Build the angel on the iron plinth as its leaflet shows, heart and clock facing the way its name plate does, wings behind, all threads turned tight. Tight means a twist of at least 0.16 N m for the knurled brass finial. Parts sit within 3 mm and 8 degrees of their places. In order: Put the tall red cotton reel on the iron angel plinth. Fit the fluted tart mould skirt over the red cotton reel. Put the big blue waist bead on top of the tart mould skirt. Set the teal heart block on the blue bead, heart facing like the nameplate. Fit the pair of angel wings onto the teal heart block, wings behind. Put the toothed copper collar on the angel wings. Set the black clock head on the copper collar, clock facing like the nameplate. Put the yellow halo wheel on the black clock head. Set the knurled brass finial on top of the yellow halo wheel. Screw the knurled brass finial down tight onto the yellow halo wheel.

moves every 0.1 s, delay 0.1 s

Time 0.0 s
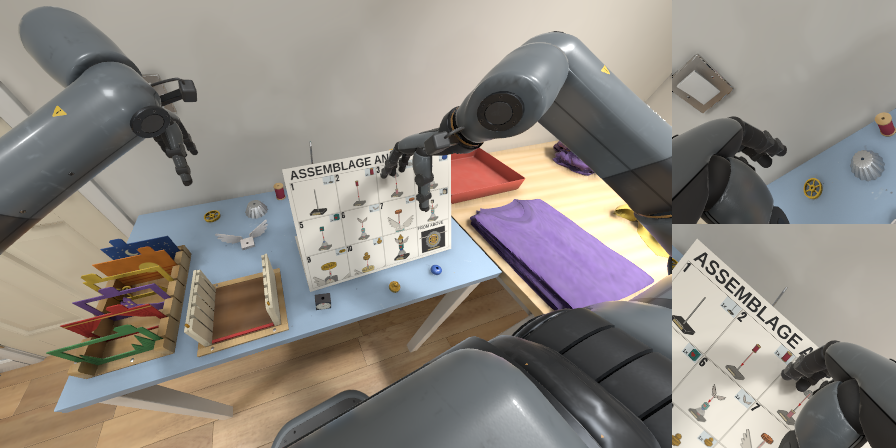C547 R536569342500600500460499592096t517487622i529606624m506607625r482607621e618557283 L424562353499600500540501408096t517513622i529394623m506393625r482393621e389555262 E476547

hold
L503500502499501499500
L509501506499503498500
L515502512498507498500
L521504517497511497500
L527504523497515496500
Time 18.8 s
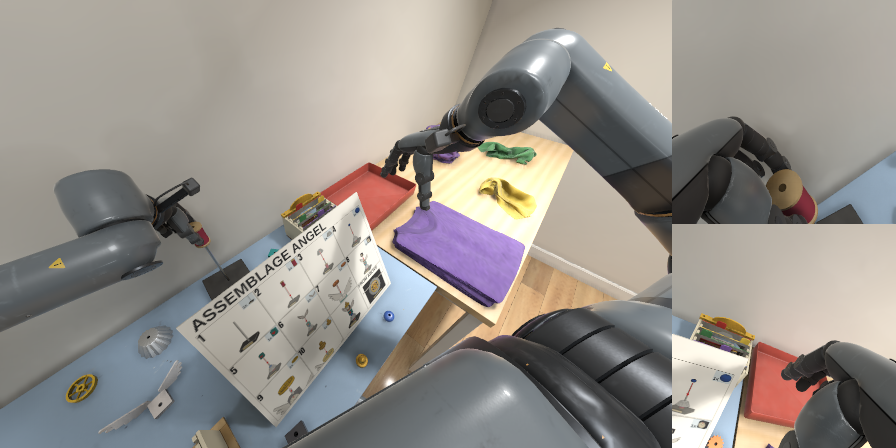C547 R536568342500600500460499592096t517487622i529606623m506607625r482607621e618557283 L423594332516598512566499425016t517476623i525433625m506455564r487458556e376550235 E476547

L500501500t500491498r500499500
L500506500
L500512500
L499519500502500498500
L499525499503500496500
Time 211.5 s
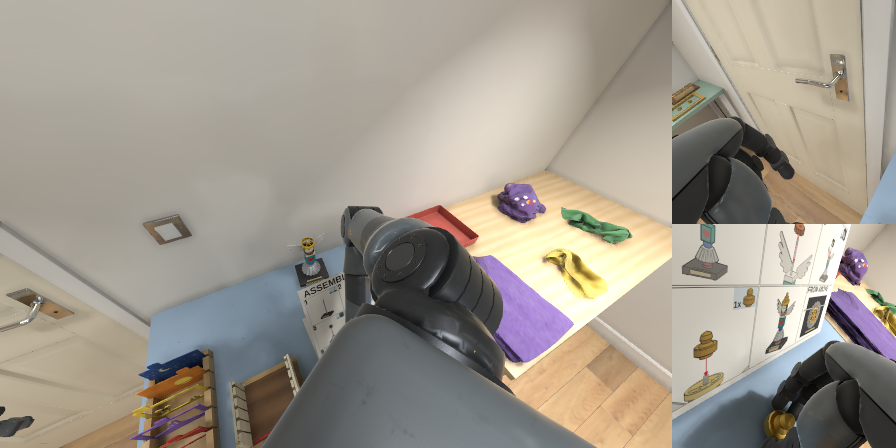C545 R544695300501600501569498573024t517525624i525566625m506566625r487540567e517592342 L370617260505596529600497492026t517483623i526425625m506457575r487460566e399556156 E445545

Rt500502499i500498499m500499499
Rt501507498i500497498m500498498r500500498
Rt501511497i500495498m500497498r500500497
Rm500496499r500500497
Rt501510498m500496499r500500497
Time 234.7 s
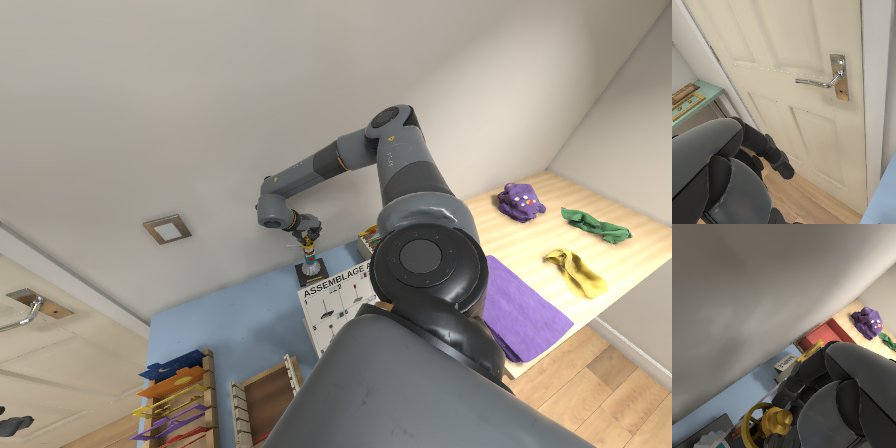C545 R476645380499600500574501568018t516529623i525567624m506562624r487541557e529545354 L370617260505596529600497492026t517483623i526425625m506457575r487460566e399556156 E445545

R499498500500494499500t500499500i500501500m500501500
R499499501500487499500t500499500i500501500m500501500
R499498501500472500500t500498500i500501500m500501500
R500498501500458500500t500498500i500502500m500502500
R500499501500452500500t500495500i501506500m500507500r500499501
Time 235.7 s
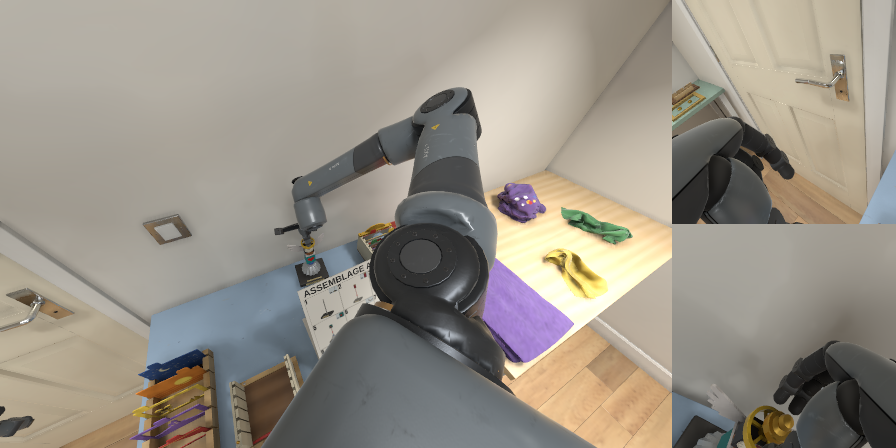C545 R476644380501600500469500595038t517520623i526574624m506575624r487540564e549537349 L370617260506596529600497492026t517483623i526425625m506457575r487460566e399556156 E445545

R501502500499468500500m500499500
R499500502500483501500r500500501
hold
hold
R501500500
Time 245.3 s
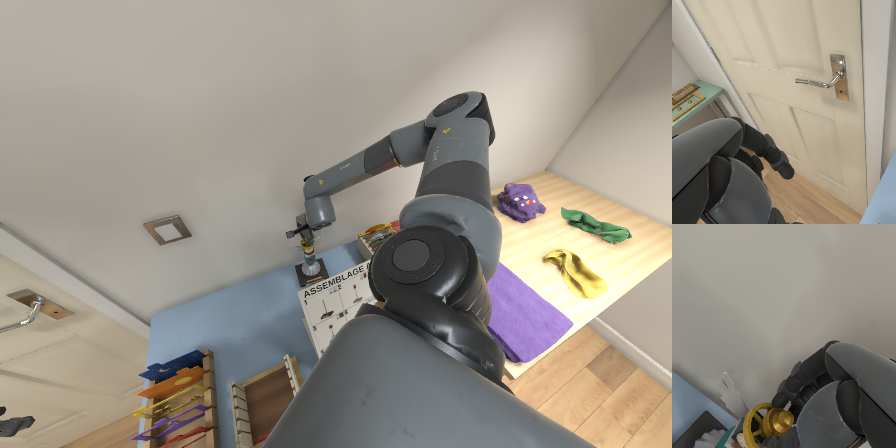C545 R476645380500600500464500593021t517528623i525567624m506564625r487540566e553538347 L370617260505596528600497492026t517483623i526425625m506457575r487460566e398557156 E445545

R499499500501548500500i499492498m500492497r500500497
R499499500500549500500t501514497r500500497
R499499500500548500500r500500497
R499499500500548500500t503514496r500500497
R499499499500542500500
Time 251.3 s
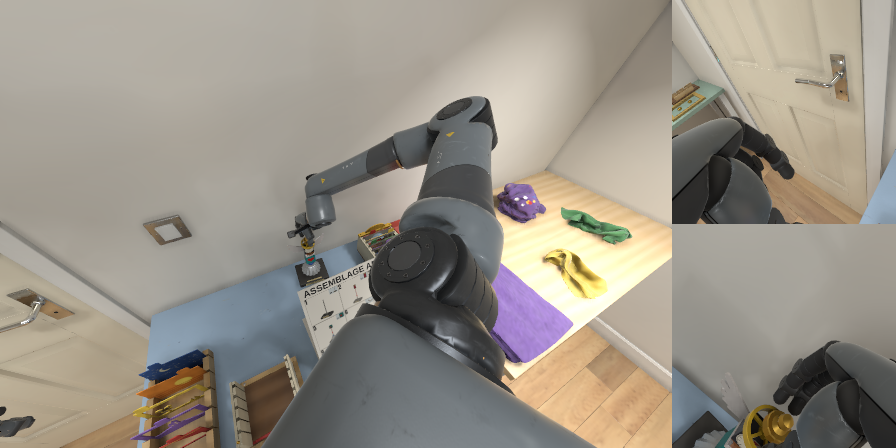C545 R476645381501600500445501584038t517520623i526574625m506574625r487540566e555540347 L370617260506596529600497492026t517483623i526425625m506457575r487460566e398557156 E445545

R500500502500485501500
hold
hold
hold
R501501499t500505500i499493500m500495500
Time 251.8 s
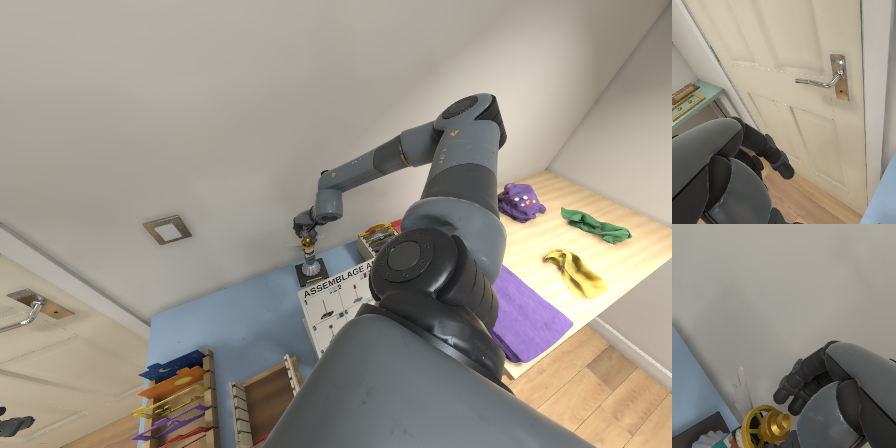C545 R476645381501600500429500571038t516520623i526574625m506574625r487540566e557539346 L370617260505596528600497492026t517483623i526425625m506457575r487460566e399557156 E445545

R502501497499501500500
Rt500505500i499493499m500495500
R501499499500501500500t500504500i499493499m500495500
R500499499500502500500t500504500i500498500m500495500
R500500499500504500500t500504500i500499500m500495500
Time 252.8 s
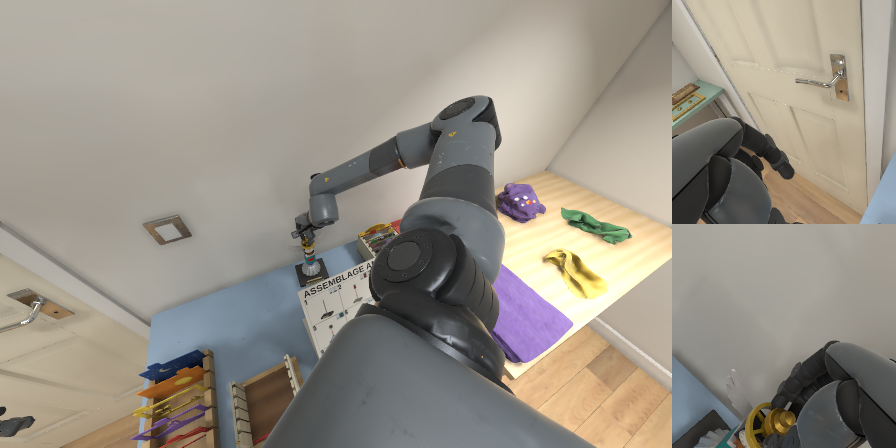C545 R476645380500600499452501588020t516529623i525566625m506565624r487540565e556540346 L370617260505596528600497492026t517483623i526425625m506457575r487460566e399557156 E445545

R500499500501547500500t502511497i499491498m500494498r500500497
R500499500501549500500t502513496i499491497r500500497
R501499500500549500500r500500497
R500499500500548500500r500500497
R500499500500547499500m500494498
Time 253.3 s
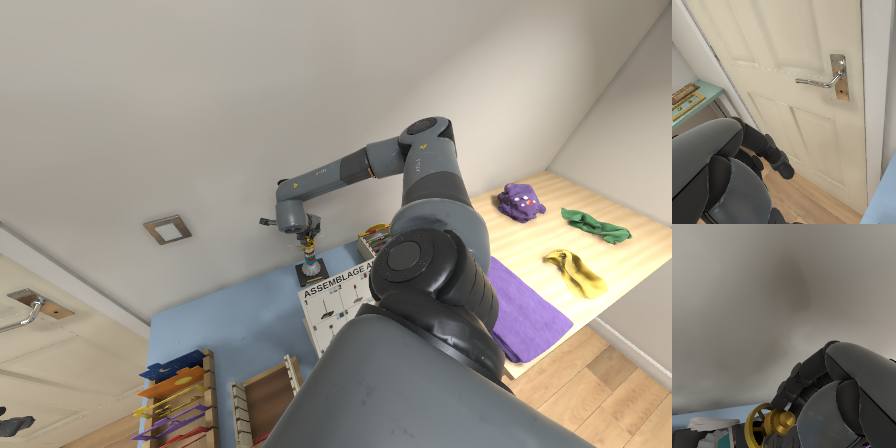C545 R476645381498600499538502593020t516529623i525565625m506564624r487540560e544549352 L371617260505596528600497492026t517483623i526425625m506457575r487460566e399557156 E445545

R500499499500538499500r500501498
R500499499500519500500
R501499499501505500500t502511497i499493498m500495498r500501498
Rt501508498i500494498m500496498r500501499
Rr500501499
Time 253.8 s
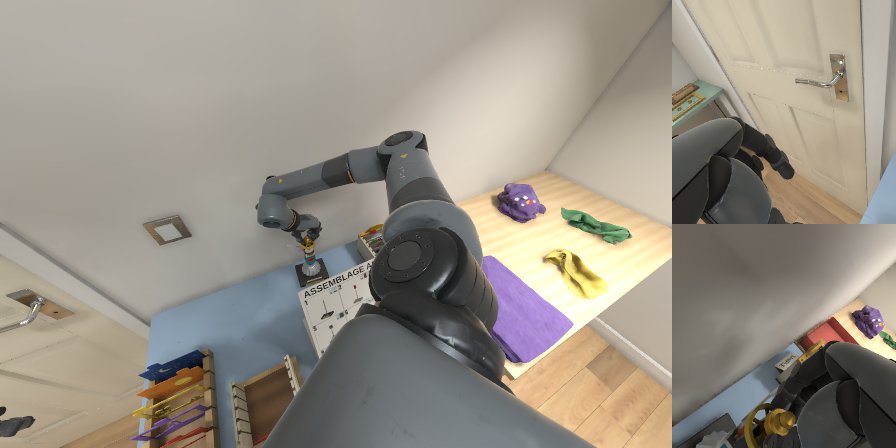C545 R476645381498600500574501567020t517528623i525565625m506564624r487542557e535556353 L371617260505596528600497492026t517483623i526425625m506457575r487460566e399557156 E445545

Rt501505499i500496499m500498499
R500499499499499499500t500501500i500499500m500499500r500499501
R500499499499497498500t500499500i500501500m500501500
R500499499500492499500t500499500i500501500m500502500
R500499500500481500500t500498500i500502500m500502500
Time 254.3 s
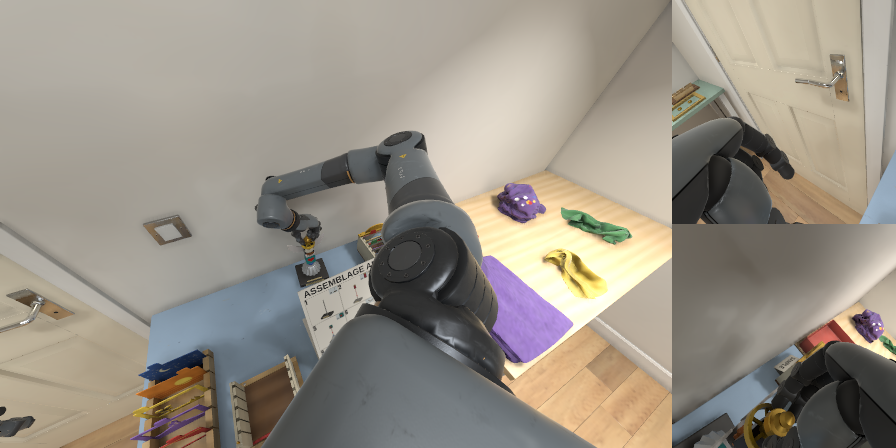C545 R476645381500600500571500570023t517527623i525567625m506565624r487541558e535556353 L370617260505596528600497492026t517483623i526425625m506457575r487460566e399557156 E445545

R501499501500466500500t500497500i500502500m500503500
R501498501500455500500t500494500i501507500m500508500r500500503
R501499500500451500500t500494500i501506500m500507500r500499505
R501500501500449500500t500496500r500499506
R501500501499449500500i500501500m500501500r500500505
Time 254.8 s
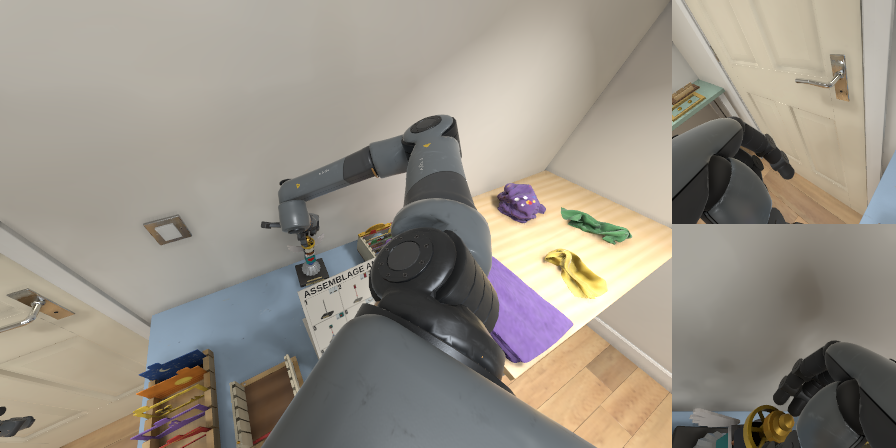C545 R476645381501600500507500600036t516521623i526574625m506574624r487540561e546548351 L370617260506596529600497492026t517483623i526425625m506457575r487460566e399557156 E445545

R500500501499453501500r500500504
R500501501499458501500
R501502500499462500500
R500500501500474501500
R500499502500489502500
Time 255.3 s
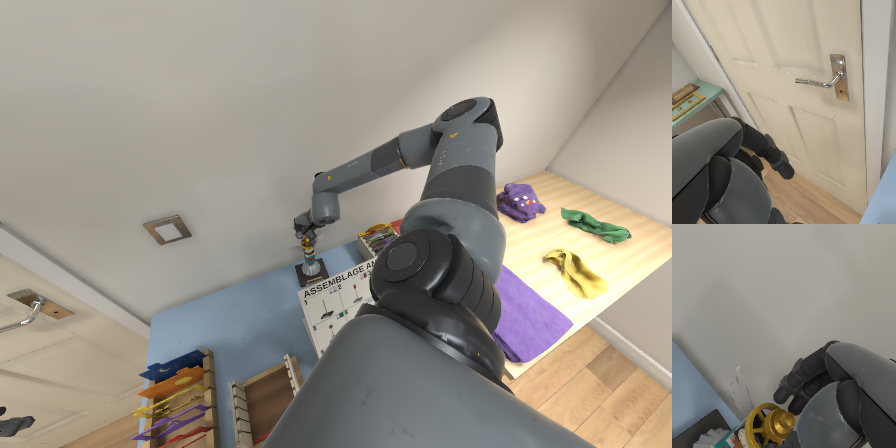C545 R476645381502600500433501575038t516520623i526574625m506574624r487540566e557540346 L370617260506596529600497492026t517483623i526425625m506457575r487460566e399557156 E445545

R500500502500498501500
R500500500500500500500
hold
Ri500498500m500499500
Rt500504500i499495500m500495500
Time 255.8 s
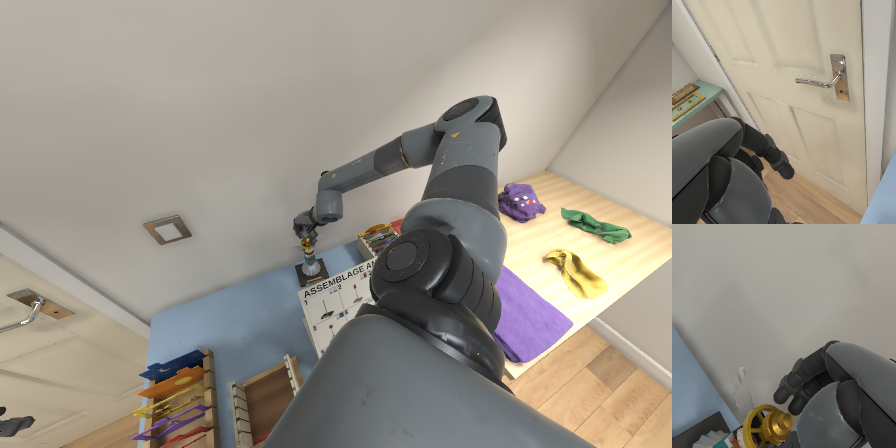C545 R476645381500600500430500571038t516520623i526574625m506574624r487540566e557539346 L371617260505596529600497492026t517483623i526425625m506457575r487460566e399557156 E445545

R501499498i499495500
R501498497500501500500t500504500i499494500m500495500
R500499499500502500500t500503500i499494500m500495500
R500500500500503500500t500503500i499494500m500495500
R500500500500504500500t500503500i500496500m500495500
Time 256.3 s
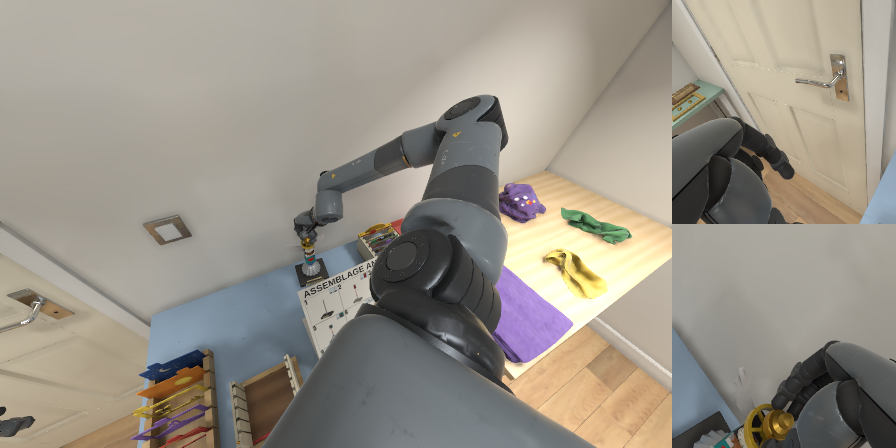C545 R476645380500600500431500573025t517525623i525566625m506567624r487540566e558539345 L370617260505596529600497492026t517483623i526425625m506457575r487460566e399557156 E445545

R501500499500508500500t500503500i500500499m500495500
R501500499500513500500t500499500i500497499m500499500
R500500500500525500500t501505499i499494499m500498499
R500500500500538500500t501511497i499491498m500495497r500500497
R500500500500546500500t502515496i499490497m500493496
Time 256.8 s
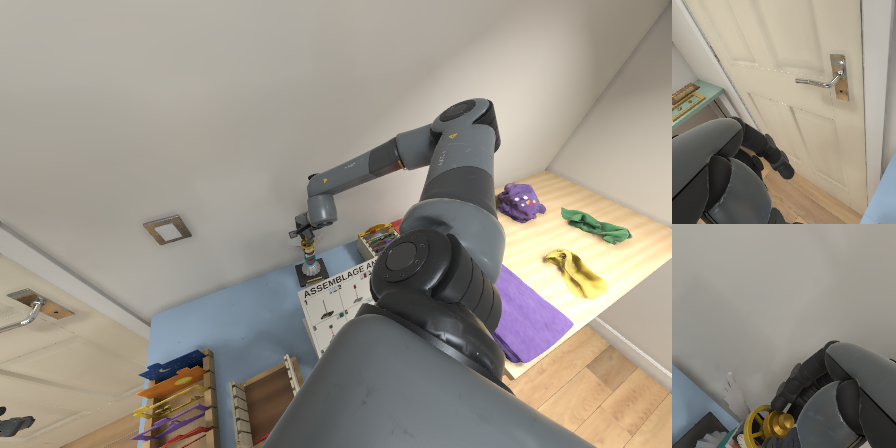C545 R476645380500600500456500590021t516526623i525564625m506564625r487540566e556540346 L370617260505596528600497492026t517483623i526425625m506457575r487460566e399557156 E445545

R500500500500548500500m500493497r500500497
R500499499501548499500i499490498m500493498r500500497
R500499499500548499500t502514497r500500497
R499500499500548500500i499490497r500500497
R499500499500548500500r500500497
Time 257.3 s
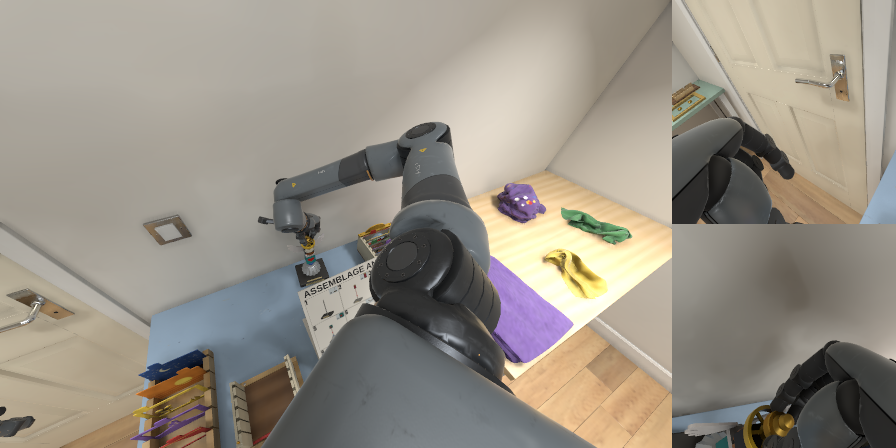C545 R476645381499600500542501591019t516527623i525563625m506563624r487540561e544551352 L371617260505596528600497492026t517483623i526425625m506457575r487460566e399557156 E445545

R499500498500534500500
R499500498500514500500
Rt502514496r500501498
hold
Rt502513497i499491498m500494498r500501499
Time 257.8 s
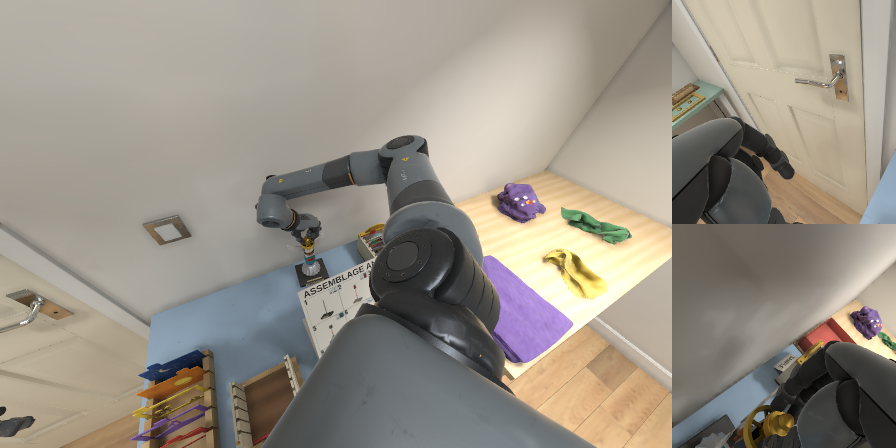C545 R476645381499600501574500567019t516528623i525564625m506563625r487541558e536558353 L370617260505596528600497492026t517483623i526425625m506457575r487460566e399557156 E445545

R499500499499499499500t501506499i500496499m500497499
Rt500499500i500500499m500500499r500499501
R499500499499495499500t500499500i500501500m500501500
R499500499500489500500t500498500i500501500m500501500
R499499500500476500500t500498500i500501500m500502500
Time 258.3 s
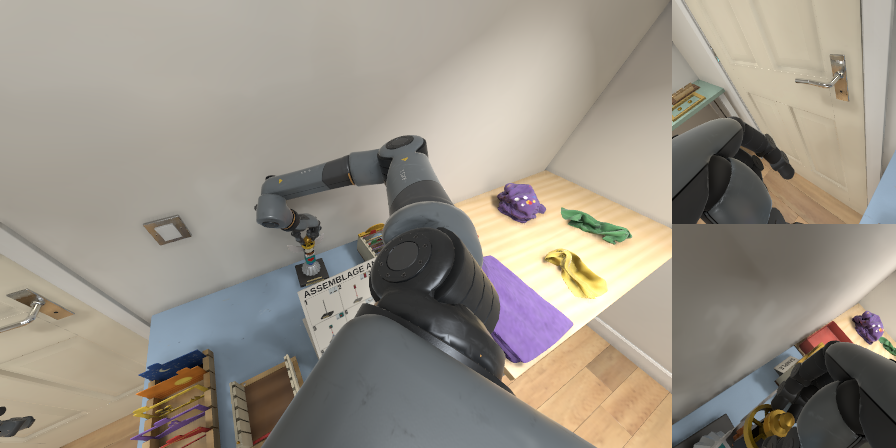C545 R476645381501600500571500571023t516526623i525566625m506565625r487540558e536558353 L370617260505596528600497492026t517483623i526425625m506457575r487460566e399557156 E445545

R500498501500461500500t500496500i500503500m500503500
R500498501499452500500t500493500i501509499m500509499r500500504
R501499500499450500500t500495500i501508499r500499506
R501500501499449501500i500504500m500505500r500499506
R500500501500450501500r500500505
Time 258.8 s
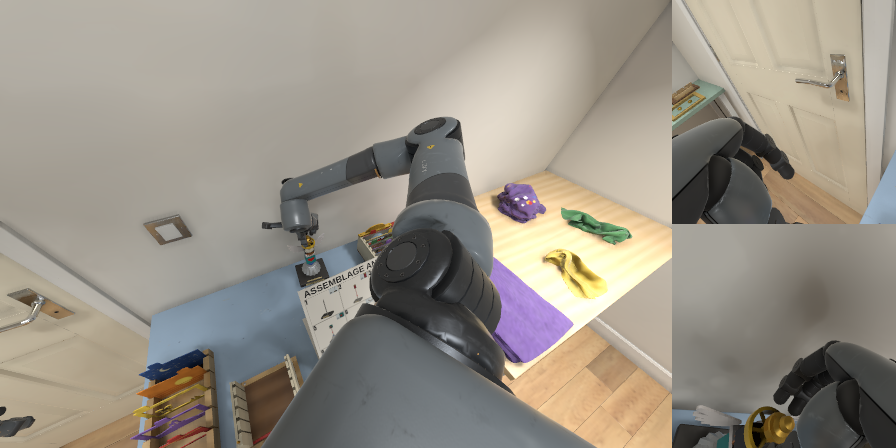C545 R475644381501600500501500600038t516520623i526574624m506574624r487540563e547549351 L371617260506596529600497492026t517483623i526425625m506457575r487460566e399557156 E445545

R501501501500454501500r500501503
R501502501499459500500
R500501501499465500500
R500500501500478501500
R500500502
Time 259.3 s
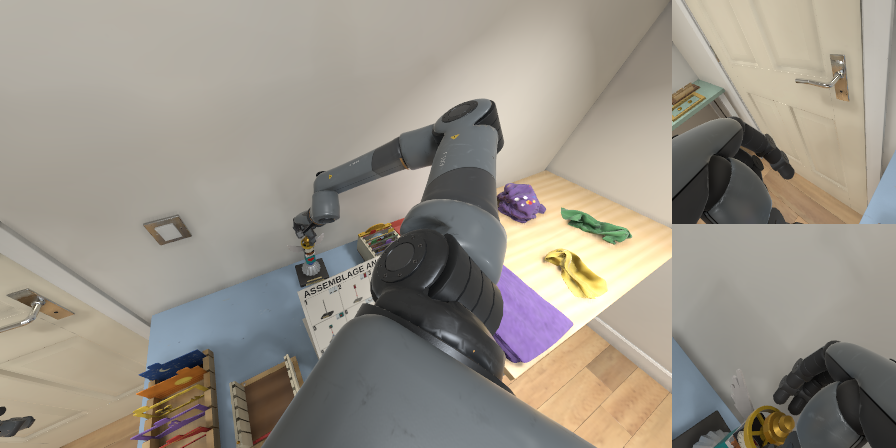C545 R475645381501600500432501573038t516520623i526574625m506575625r487540566e557541346 L370617260506596529600497492026t517483623i526425625m506457575r487460566e399557156 E445545

hold
hold
Rt501502500i500496500m500497500
R502499498t501504500i499494500m500495500
R503499497500501500500i499494500m500495500
Rt500504500i499493499m500495500
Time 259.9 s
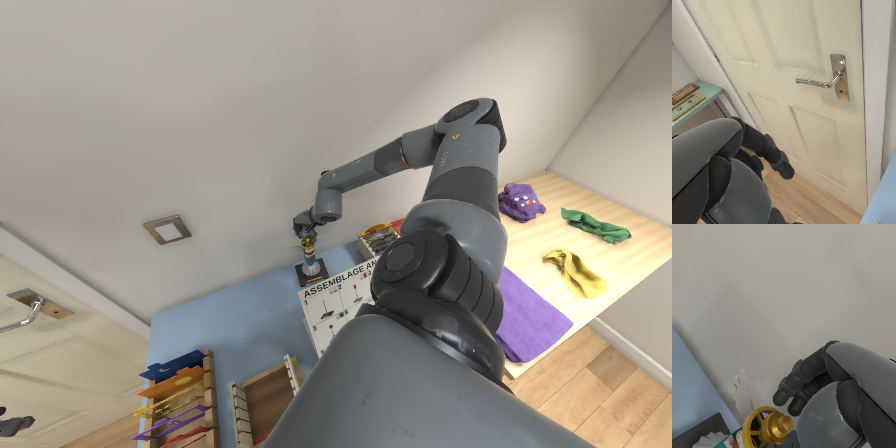C545 R476645381500600500430500571034t517521623i526571625m506572625r487540566e558540345 L371617260505596528600497492026t517483623i526425625m506457575r487460566e399557156 E445545

R501500499500502500500t500503500i499493499m500495500
R500500500500503500500t500503500i500496500m500495500
R500500499500505500500t500503500i500499500m500495500
R501500499500509500500t500504500m500495500
R501500499500516500500t500501500i500497499m500499499
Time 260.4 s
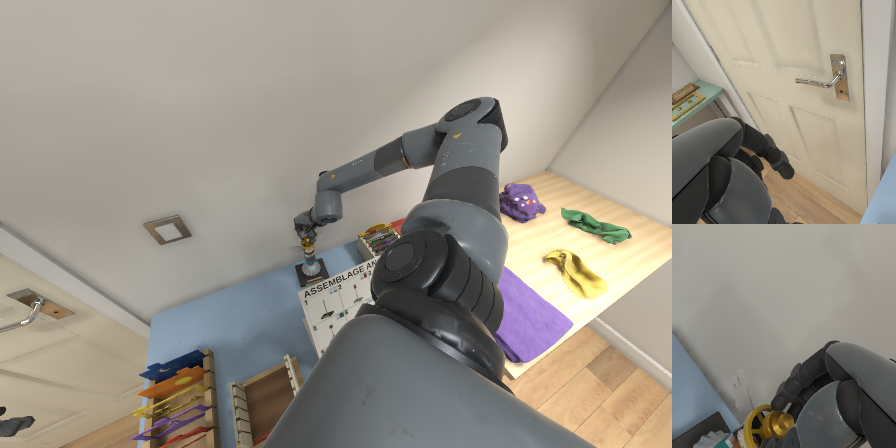C545 R476645380500600500434500575023t517525623i525565625m506565625r487540566e558540345 L371617260506596528600497492026t517483623i526425625m506457575r487460566e399557156 E445545

R501500500500529500500t501505499i499494499m500497498r500500499
R500500500500541500500t501511497i499491498m500494497r500500497
R500500500500547499500t501514496i499489497m500492497
R500499500501548499500i499490497r500500497
R500499500501548500500r500500497
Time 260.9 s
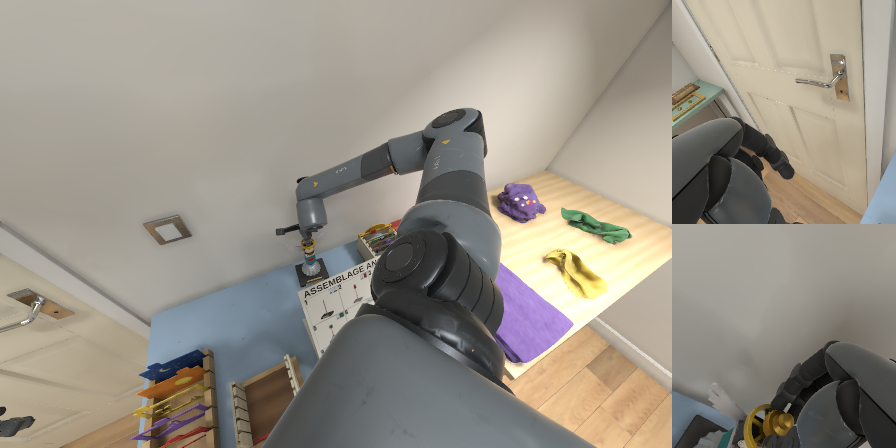C545 R476645381500600499486501599020t517528623i525565625m506564624r487540564e553546349 L371617260505596528600497492026t517483623i526425625m506457575r487460566e399557156 E445545

R499499500500548500500r500500497
R499499499500548500500r500500497
R499499499500545500500r500500497
R499499499500528499500
R499499498500510499500
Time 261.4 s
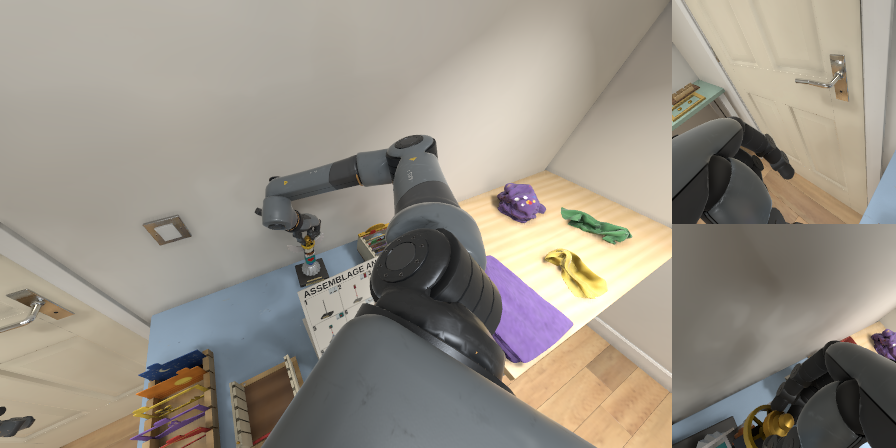C545 R476645381499600500568501574020t516527623i525564625m506563624r487540559e538558353 L371617260505596528600497492026t517483623i526425625m506457575r487460566e399557156 E445545

Rt503513496r500501499
hold
Rt502510498i499493498m500495498
R499499499t500503499i500498499m500498499
R499499499500497500500t499500500i500501500m500501500r500499501
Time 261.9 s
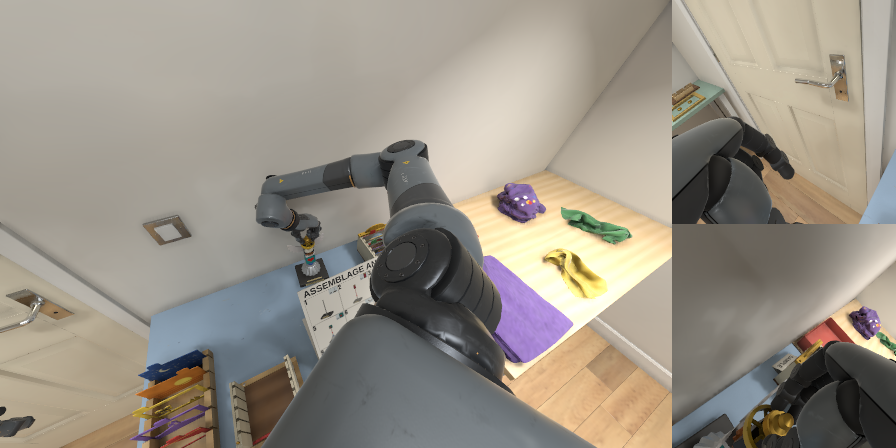C545 R476645381500600500574500567020t517528623i525564625m506563624r487541558e536560353 L370617260505596528600497492026t517483623i526425625m506457575r487460566e398557156 E445545

R499499499500493500500t499499500i500501500m500501500
R500499500500486501500t499498500i500501500m500502500
R500499501500472501500t500497500i500501500m500502500
R500499501500458500500t500494500i501506499m500507499r500500501
R500499501500451500500t500494501i501507500m500509500r500500504
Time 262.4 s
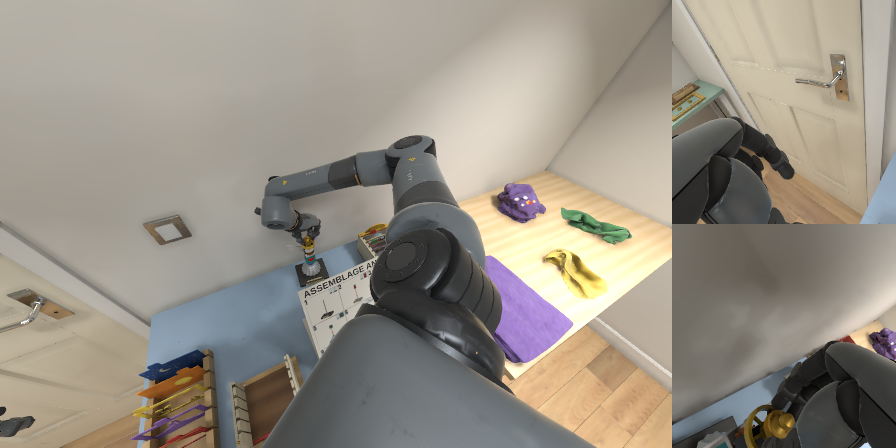C545 R476645381499600500556500583025t516525623i525567625m506567625r487540559e541557352 L371617260506596528600497492026t517483623i526425625m506457575r487460566e399557156 E445545

R501499501500450500500m500507500r500500505
R501500501500450500500m500502500r500500506
R501500500499451500500
R500501501499455501500
R501502501499462501500r500500501
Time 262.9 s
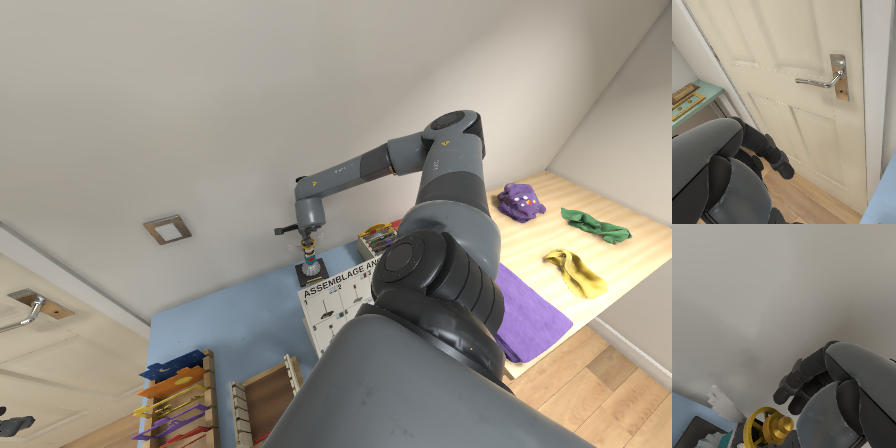C545 R475644381501600500468501595038t516519624i526574625m506574624r487540565e555544348 L370617260506596529600497492026t517483623i526425625m506457575r487460566e398557156 E445545

R500501501499469501500r500500501
R500500502500482501500
R500499502
hold
hold
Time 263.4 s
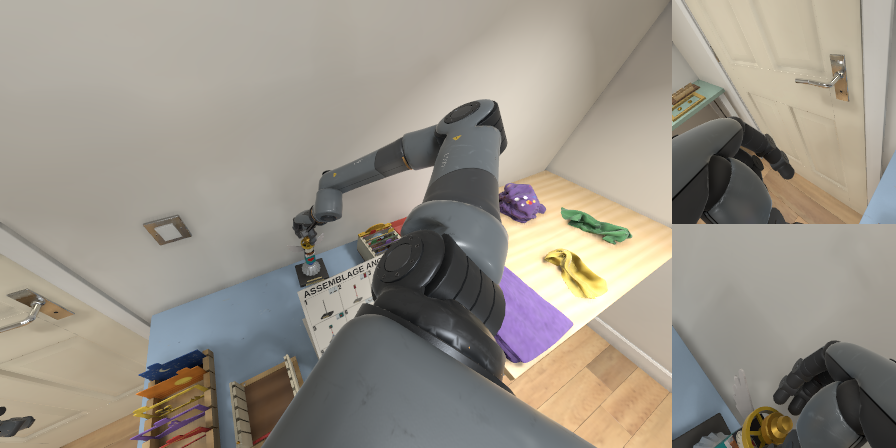C545 R475645381500600500430500571038t516519624i526574625m506574624r487540567e558541345 L370617260505596528600497492026t517483623i526425625m506457575r487460566e398557156 E445545

R501500500t501505500i500495500m500497501
R502500498t501506500i499494500m500496501
R503500497t500506500i499494500m500495500
R502500498500501500500t500505500i499494500m500494500
R501500499500502500500t500505500i499494500m500494500
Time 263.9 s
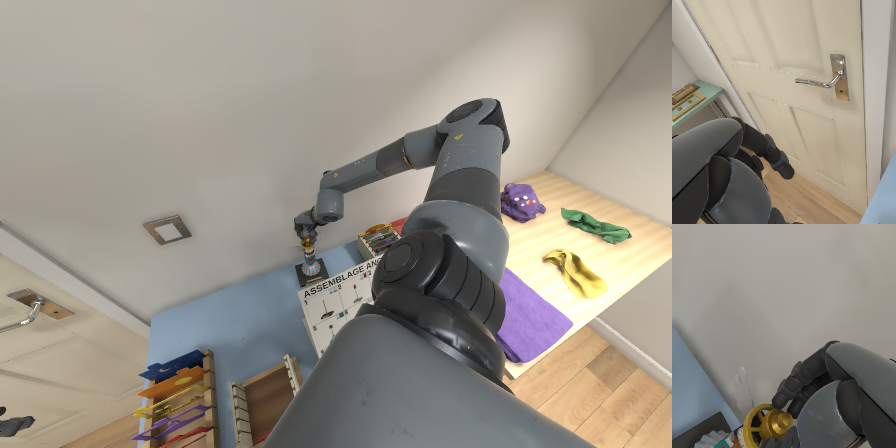C545 R476645380500600499430500571027t517525624i525568625m506570625r487540567e559540345 L370617260505596528600497492026t517483623i526425625m506457575r487460566e399557156 E445545

R500500499500503500500t500505500i500499500m500494500
R500500500500506500500t500500499i500499499m500494499
R501500500500511500500t500503499i500495499m500498499
R500500500500518500500t501509497i499492498m500497498r500500499
R500500499500532499500t502514497i499490498m500495498r500500497
